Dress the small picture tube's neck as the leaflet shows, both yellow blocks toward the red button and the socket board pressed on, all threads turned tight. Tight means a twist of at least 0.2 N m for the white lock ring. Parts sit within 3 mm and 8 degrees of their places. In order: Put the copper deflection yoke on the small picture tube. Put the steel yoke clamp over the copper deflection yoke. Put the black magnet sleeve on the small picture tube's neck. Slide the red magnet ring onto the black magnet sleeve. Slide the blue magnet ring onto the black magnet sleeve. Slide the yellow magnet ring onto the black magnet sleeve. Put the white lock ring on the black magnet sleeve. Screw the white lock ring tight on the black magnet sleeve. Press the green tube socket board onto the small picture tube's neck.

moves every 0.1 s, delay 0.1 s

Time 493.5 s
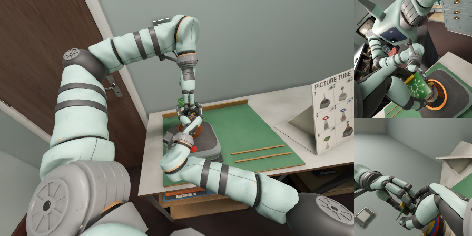C541 R499561337475466591596500527029t512510604i513568605m505536562e549573257 L498558339490597521486478597042t513489605i520432605m505436604e434516330 E544532

Rt500509500i500491500
R501497499501500501500t500512500i500488500e500496502
Rt500511500i500489500
R500499498500500500500t501503500i501497500m500500499
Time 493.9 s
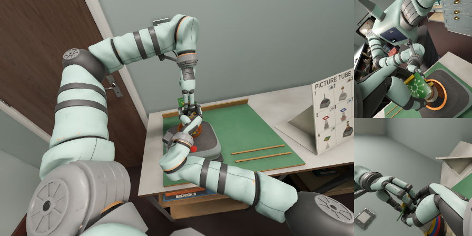C541 R499560337476465590597500526017t512518604i513559605m505536562e548573257 L498558339490597521486478597042t513489605i520432605m505436604e434516330 E544532

Rt501506499i501495499m500500498
Rt501508498i501493498m500500497
Rt500510498i501490498
Rt500510498m500500497
Rm500500497
hold
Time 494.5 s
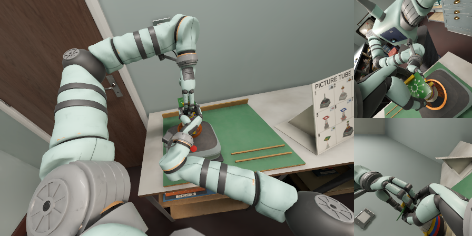C541 R498560337476465591597500526016t513519604i513558605m505536559e548572257 L498558339490597521486478597042t513489605i520432605m505436604e434516330 E544532

Rm500500497
Lt502490499i499506500m500502500
Lt501497500i500502500m500501500
Rm500500498 Lt500501500i500499500m500499500
Lt500501500i500499500
Lt500502500i500498500m500498500
Rm500501499 Lt500502500i500498500m500497500
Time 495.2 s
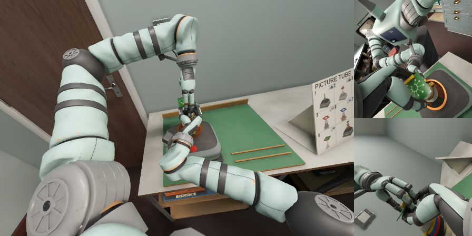C541 R498560337476465591597500526016t513519604i513558605m506537554e548573257 L498558339490597521486478597046t513491605i521430605m505435605e434516330 E544532

Lt500505500i500495500m500492500
Lt500510500i500490500m500487501
Lm500488501
Li499495500
hold
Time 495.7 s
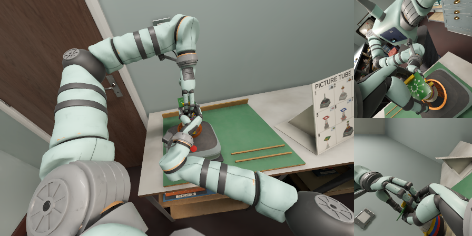C541 R498560337476465591597500526016t513519604i513558605m505537553e548573257 L498558339490597521486478597064t513499605i521421605m505424606e434516330 E544532

hold
L500498498500501499500e501497499
L500496498497502498500
L499493498493502497500
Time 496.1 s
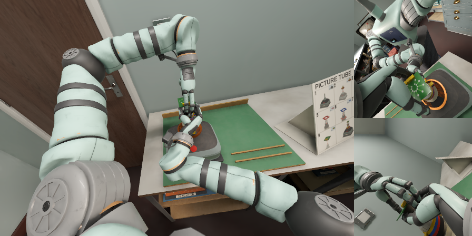C541 R498560337476465591597500526016t513519604i513558605m505537553e548573257 L498558339490597521486478597068t513502605i520420605m505421606e434516329 E544532

L499492498490502496500
L499490498490502495500
L500489500491503495500
L500489501492502496500t500499500i500502500m501501500
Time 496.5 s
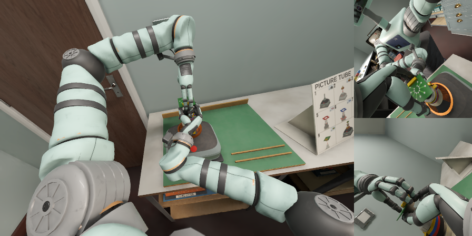C541 R498560337476465591597500526016t513519604i513558605m505537553e548573257 L498555338497600508489492599069t513502605i520420605m505421606e434516330 E544532

L500492501495501498500t500496501i500503501m500502500
L499494501t500483501i500509501m500508499
Lt500499500i500501500m500501500
L500498499t500488500i500506500m500506499
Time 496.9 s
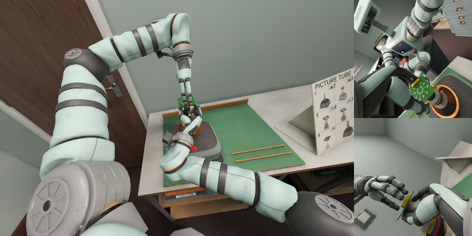C541 R499560337476465591597500526016t513519604i513558605m505537553e548573257 L498552339501600500491500600061t513497606i520423606m505423605e435516330 E544532

Lt500507498i500498499m500502500
Lt500500499i500504500m500508500
Lt500497499i500508499m500512500
Lt500490500i500511500m500512500
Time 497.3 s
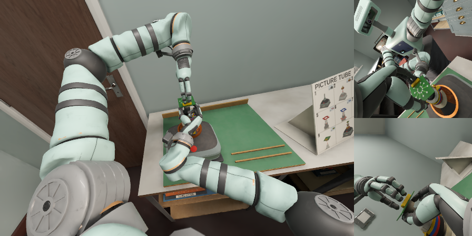C541 R499560337476465591597500526016t512519604i513558605m505537553e548573257 L498552339501600500491500600054t513494605i520426606m505428605e435516330 E544532

Lt500489500i500511500m500511500
Lt500489500i500510500m500505500
Lt500495500i500505500m500503500
Lt500497500i500504500
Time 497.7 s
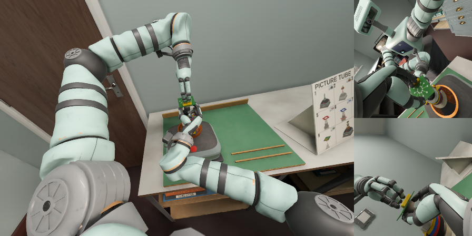C541 R499560337476465591597500526016t512519604i513558605m505537553e548573257 L498552339501600500491500600031t513484605i520439606m505441605e435516330 E544532

Lt500495499i500503499m500503499
Lt501481495i499510498m500510497
Lt500496499i500502500m500501500
Lt501487496i499507498m500506498
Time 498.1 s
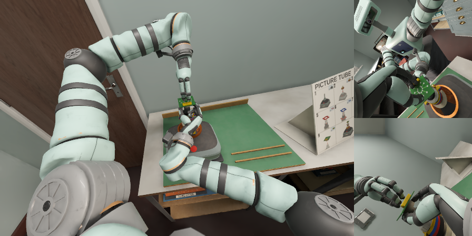C541 R499560337476465591597500526016t512519604i513558605m505537553e548573257 L498552339501600500491500600019t513476604i520444605m505445604e435516330 E544532

Lt499508502i501495501m500495502
Li501496501
hold
hold
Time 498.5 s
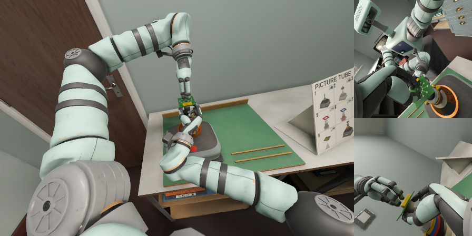C541 R499560337476465591597500526016t512519604i513558605m505537553e548573257 L498552339501600500491500600016t513474603i520445605m505445605e435516330 E544532

hold
hold
L500499499
hold
hold
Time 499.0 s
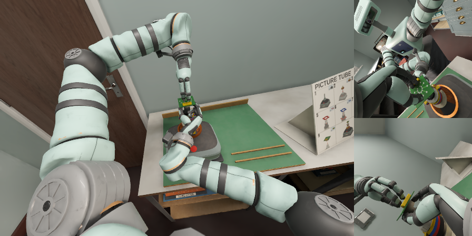C541 R499560337476465591597500526016t512519604i513558605m505537553e548573257 L498552340501600500491500600022t512478604i520443606m505443605e435516330 E544532

hold
L500501498500500501500
L500503497
L501504498
L500503498
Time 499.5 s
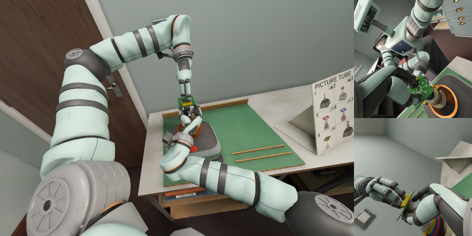C541 R499560337476465591597500526016t512519604i513558605m505537553e548573257 L498553339500600500491500600022t512478604i520443606m505443605e435517330 E544532

L500502498
Rt501507499i501493499m500500499 L500502498
Rt500502500i500498500m500500499 L500502499t501500500
Rt500499500i500501500m500500501e500494502 L500503499m501498500
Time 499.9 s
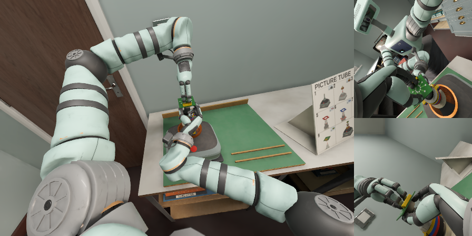C541 R499561337476465591597500526016t512519604i513558606m505538553e548573257 L498554339500600500491500600022t512479604i520443606m505444605e435517330 E544532

R500499499497500499500t500499500i500501500m500500501 L500504499
R500500499494500498500t500498500i500502500e504491502 L500504499m501496501
R500501498492500498500t500498500i500502500 L500505498
R500502498492500498500t500494500i500506500m500500501e504491502 L499506498
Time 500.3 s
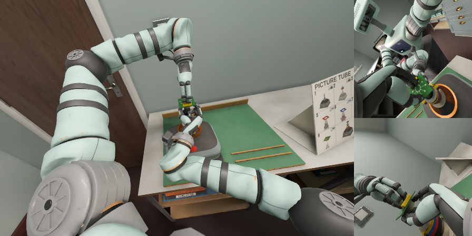C541 R499561337475471592597500526019t512517605i513560606m505538554e549570258 L498555340500600500491500600022t512479604i520444605m506445604e435517331 E544532

R500501499493500498500t500494500i500507500m500499504 L499506498m500495502
R500500499493500498500m500499506e503490502 L499507499m500494503
R501499499495500498500m500499506 L499507499i500498500
R500498499497500499500t501499500m500500505e501491502 L500506498t502499501m500493503
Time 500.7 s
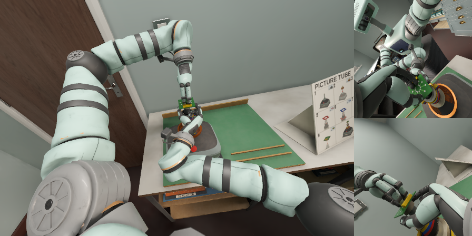C541 R499563337474482595597500526028t512512605i513567606m505536558e551567259 L498556340500600500491500600022t512479604i520444605m505445604e435518331 E544532

R500498499e500493502
Lm500491503
Lt502498500
Lm500490503
R501499497 L500505498
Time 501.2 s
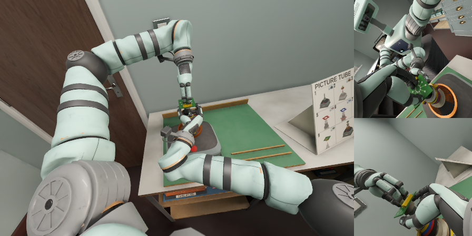C541 R499563337474484595597500526028t513511605i513568606m505537562e551564259 L498556340501600500491500600021t512479605i520444605m505446604e435518331 E544532

R503500489e506499499 L500497498t503498500i500497501m500489504
R506501479t500497500i500502500e512498498 L499487498500499501500
R509502466500499500500t500492500i500508500e519496497 L495475498500495501500t501500500i500499500m500490503
R513503456499497500500t500487500i500513500e527496495 L488469498501491500500t499502500m500498500
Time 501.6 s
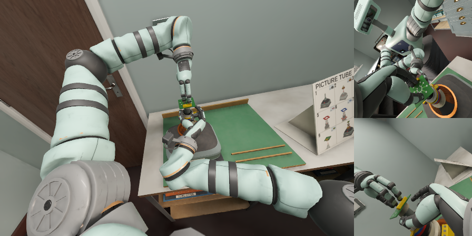C541 R500564331474485595596500526030t513510605i513569606m505537562e554564258 L498553339500600499489501599025t515477605i520441606m505437608e435517330 E544532

R522502456498495499500e538495490 L481471499501487500500t498508500i500495500m500499498
R531501460497493499500e548492484 L476476501500483500500t498514500i500489500m500495498
R540497468497491499500 L473479503500482500500t499518500i500484500m500489498
R546494475497491499500 L471482503500483501500t500519500i500482500m500484499
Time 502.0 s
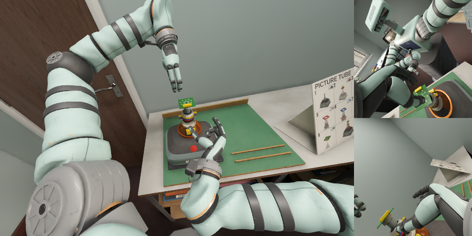C541 R512565313465489593593500536048t513498605i513581606m505537562e571562254 L489541340500600500467500594039t513486605i520435606m505433606e427516327 E544532

R548492479497492499500 L470485502500483501500m500488499
R548491482497492499500 L469488502500482500500t500508499
R542491484497492499500 L467493502500482500500
R534493486497494499500 L468499502500484501500
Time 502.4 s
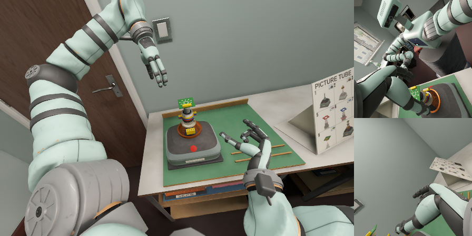C541 R532562305452493588588500548048t513498605i513581606m505537562e594544240 L475535342500600500443500582069t513502605i520420606m505419605e414520322 E544532

R525495489498496499500 L474505502500486501500
R516497492499497499500 L480509502500488501500
R508498496 L486508501500491500500
L492506500500494500500
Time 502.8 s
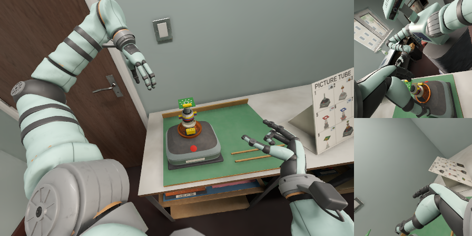C541 R541561301447496584585500553048t513498605i513581606m505537562e603533227 L464538344500600500427500568070t513502604i520420606m505419605e405526316 E544532

L497503499
hold
hold
L500498498
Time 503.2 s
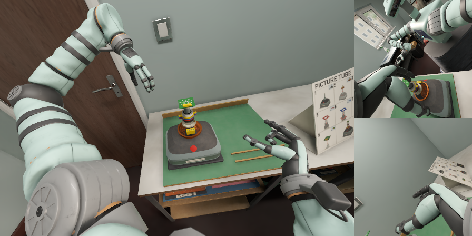C541 R542561301447496585585500553048t513498605i513581606m505537562e603532226 L463540344500600500425500566070t513502604i520420606m505419605e402527314 E544532

hold
hold
hold
hold
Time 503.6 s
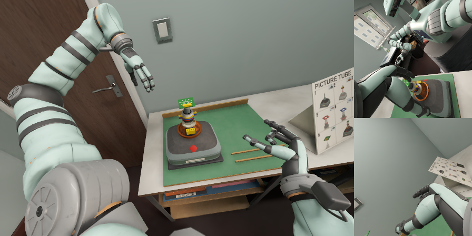C541 R542561301447496585585500553048t513498605i513581606m505537562e603532226 L463540344500600500425500566070t513502604i520420606m505419605e402527314 E544532

hold
hold
hold
hold
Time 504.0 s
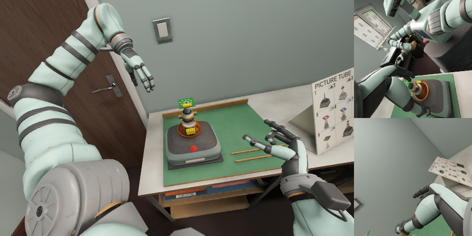C541 R542561301447496585585500553048t513498605i513581606m505537562e603532226 L463540344500600500425500566070t513502604i520420606m505419605e402527314 E544532

done
